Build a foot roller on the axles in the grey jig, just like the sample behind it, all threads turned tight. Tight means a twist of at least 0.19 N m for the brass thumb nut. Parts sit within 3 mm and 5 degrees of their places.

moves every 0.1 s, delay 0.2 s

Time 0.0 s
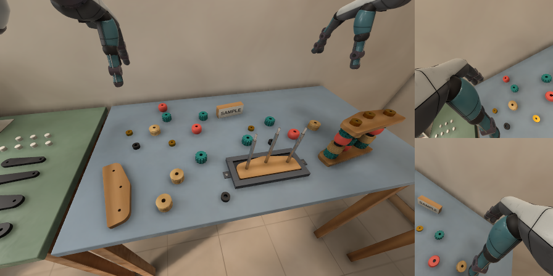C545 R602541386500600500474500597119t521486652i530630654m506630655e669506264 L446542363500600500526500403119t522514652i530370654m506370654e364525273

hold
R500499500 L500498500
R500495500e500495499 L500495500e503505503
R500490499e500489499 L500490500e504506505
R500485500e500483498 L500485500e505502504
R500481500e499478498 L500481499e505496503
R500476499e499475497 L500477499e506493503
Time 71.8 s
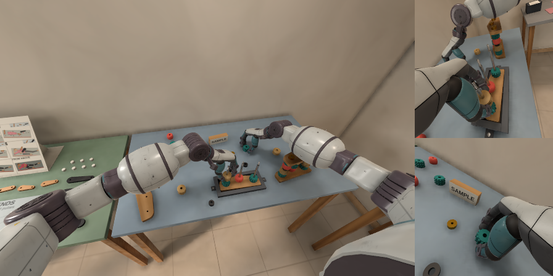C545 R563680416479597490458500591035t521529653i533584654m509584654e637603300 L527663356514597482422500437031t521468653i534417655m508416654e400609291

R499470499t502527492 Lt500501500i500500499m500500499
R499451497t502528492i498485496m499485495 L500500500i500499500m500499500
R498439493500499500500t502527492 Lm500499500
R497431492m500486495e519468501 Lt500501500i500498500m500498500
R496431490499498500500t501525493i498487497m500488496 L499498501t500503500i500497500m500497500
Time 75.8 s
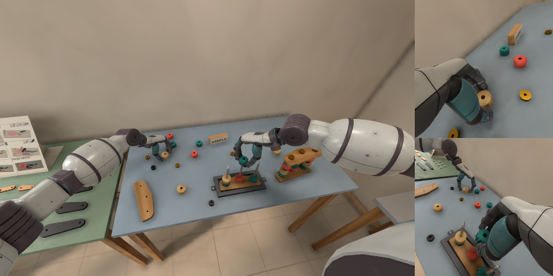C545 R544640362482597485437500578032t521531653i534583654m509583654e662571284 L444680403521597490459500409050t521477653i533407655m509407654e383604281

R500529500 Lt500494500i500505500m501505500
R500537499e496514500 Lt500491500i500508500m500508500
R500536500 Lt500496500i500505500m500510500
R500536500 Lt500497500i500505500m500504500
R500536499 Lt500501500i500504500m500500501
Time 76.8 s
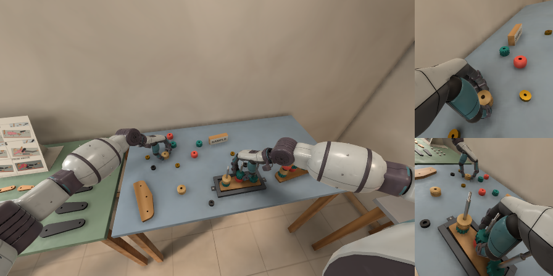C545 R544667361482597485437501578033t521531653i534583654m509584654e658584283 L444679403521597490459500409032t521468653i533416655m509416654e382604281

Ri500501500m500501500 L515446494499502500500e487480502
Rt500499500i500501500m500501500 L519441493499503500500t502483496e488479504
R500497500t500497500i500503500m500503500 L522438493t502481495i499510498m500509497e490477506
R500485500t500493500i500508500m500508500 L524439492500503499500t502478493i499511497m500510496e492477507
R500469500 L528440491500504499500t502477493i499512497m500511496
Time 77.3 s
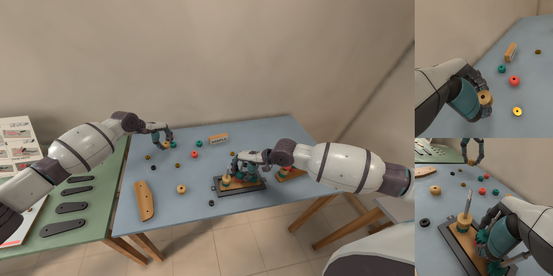C545 R544668361482597485438500578037t521528653i534585654m509586654e658584283 L450653401520597490456500410031t522468653i533416654m509416654e376595282

R500453500t500496500 L535446488499504500500t502475493i498514497m499513496
R500443500t500499500 L544455485499505500500t502476493
R498442498500501500500 L553469482499506500500
R493450493499503500500 L559481480499507500500t502478494i498512497m500511497e516496518
R479467482499507500500 L562492479500507500500t501480495i499511497m500510497e520500519
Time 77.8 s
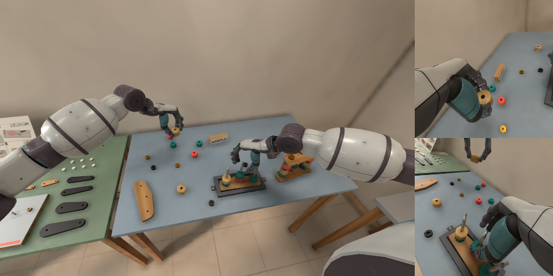C545 R544646362482597486438500578051t521522653i534593654m509594654e661575284 L469625394519597489450500414030t521467653i534416654m508417654e375585288

R465482471500512500500 L562496480500507499500t501482495m500509497e523503519
R456493462500516500500 L562500479500507499500t501485497i499509498m500507498e527506519
R452499459500517500500 L563499478500508499500t501488497i499507498m500506498e529506520
R455512462500516501500 L563499478500508500500t501490498i499506499m500505498e532505520
R462529467500514500500 L563501479500507500500t501490498i499505499e535505520
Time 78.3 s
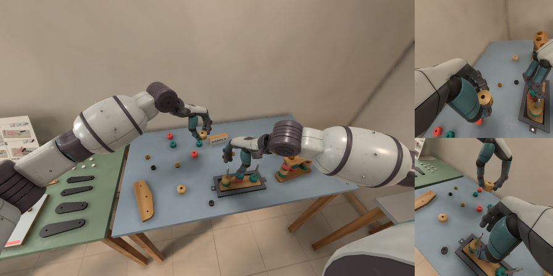C545 R528633348480597489455501589051t521522653i534593654m509594654e659578285 L502621383518597486439500421031t521468653i534417654m509417654e386585297

R474545478500510500500 L563501479500507500500e537505519
R485558487500505500500 L563503479500507500500e539505519
R493563493500502500500 L563507479500507499500e540507517
R496561495501501500500 L561512479500507499500
R497550496501501500500 L558517480500506500500t501488498i499506499
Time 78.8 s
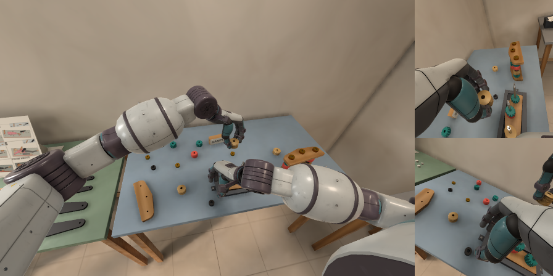C545 R513654336478597493473501596051t521522653i534593654m509594654e645607283 L536622371515597484429499430032t521469653i534416655m509417654e406588308

R497535497 L551521482500505500500t501489498
R499518499500500500500 L535523488500504499500t501488498
L518523493t501487497i499507498
L505514498t501486497m500506498
R499500500 Lt501488497i499506498m500505498
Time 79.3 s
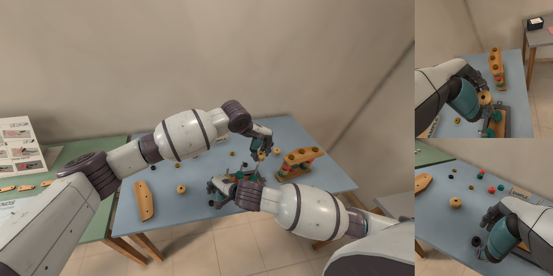C545 R511673334478597494474500597051t521522653i534593654m509594654e640616275 L560632361514597481422499437032t521468653i534416655m509416654e426594313

Lt501491498i499505499m500504499
hold
Lt501490498
Rt500497501i499506502m499495498
Rt500486502i496516502m498476484
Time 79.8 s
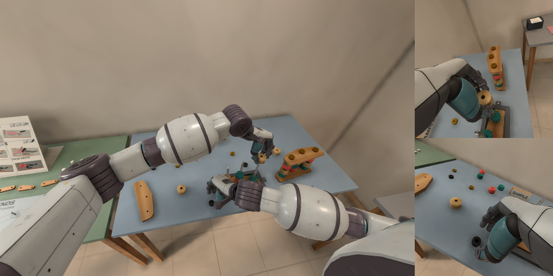C545 R511673334478597494474500597051t521522653i534593654m509594654e641616275 L561635361515597482422500437032t521469653i534416655m509416654e427596312

Rt500478501i494528500m498467465
Rt500469498i492528497m500468447
Rt501476497i493519497m501483461
Rt500486497i493509497m501494479
Ri496503499m501498492
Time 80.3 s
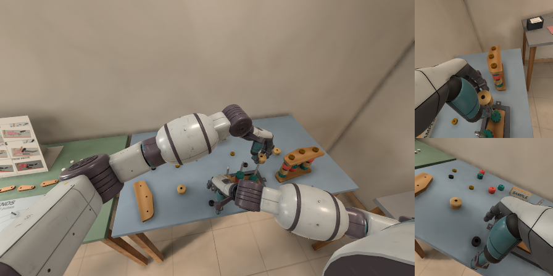C545 R511673334478597494474500597075t521495654i527624655m507556609e641616275 L561635361515597482422500437032t521468653i534416655m509416654e427596312

Rm500500494
Rt500499500m500501495
hold
hold
Rt500509501i500497501 L500503500
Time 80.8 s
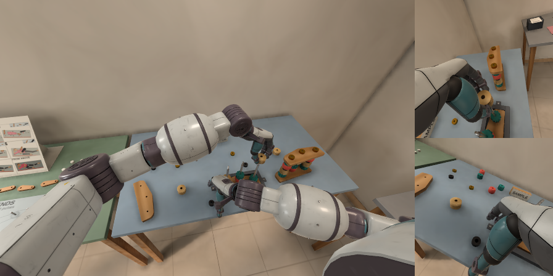C545 R511673334478597494474500596085t521486652i522630653m508554593e641616275 L561635361515597482422500437032t521468653i534416655m509416654e427596312

Rt500512502i500494502 L499506500
Rt500511501i500491502 L499507500
Rt500509500i500489501 L500506501
Rt500509500i500489500 L500507500
Rt500510500i500490500 L500508500
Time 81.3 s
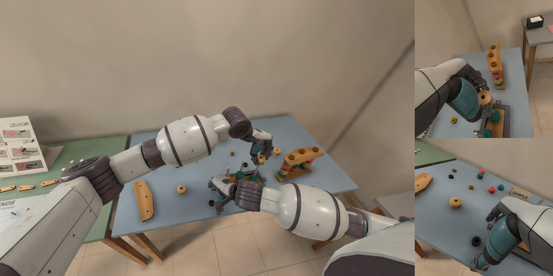C545 R511673334478597494474500596070t522498654i522621655m508554593e641616275 L561637361515597482422500437032t521468653i534416655m509416654e427597311

Rt500510500i500490500
Rt500510495i499490497
Rt501510489i500490492
Rt502509485i502491487
Rt502506487i503491484
